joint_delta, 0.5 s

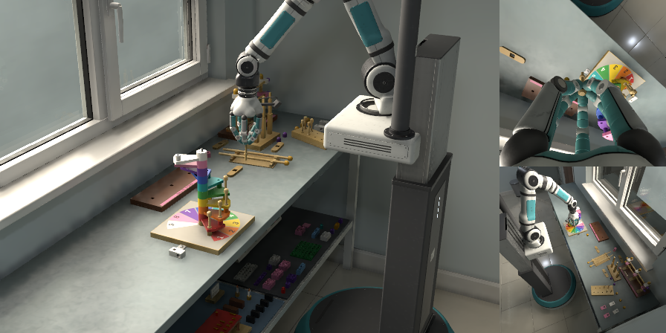R joints -25 16 125 2 37 -48, 442 184 976, 1 3 -100, 33 95 3, 9, tips 0 -13 147, 11 -3 148, 7 10 146, -7 10 147, -12 -3 147. Torso joints 725. Base. Camera -553 2126 1865, 41 -81 -41, -89 -45 0

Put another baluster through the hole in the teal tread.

R398585368504539562491t500508496i485504492m493490493r508488492l515504492
